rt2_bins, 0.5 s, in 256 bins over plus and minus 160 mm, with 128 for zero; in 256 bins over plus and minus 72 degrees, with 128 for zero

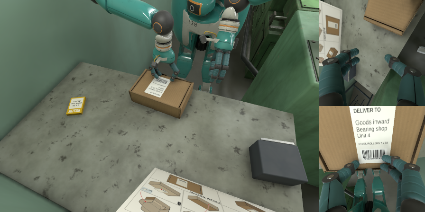R 425 -102 886, 1 0 -100, -12 -99 0, 50, tips 0 -38 145, 12 31 145, -12 27 146. L 453 98 967, 47 -3 -88, -86 -22 -46, 59, tips 0 39 145, 12 -37 147, -12 -37 147. Base. Camera 909 67 1378, -53 -23 -81, -32 94 -5

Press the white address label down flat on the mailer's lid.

0 129 128 127 128 128 128 255 128 157 120 128 103 122 128 108 123 128 128 128 128 128 128 134 128 128 128 128 128 128 128 128 128 128 128 128
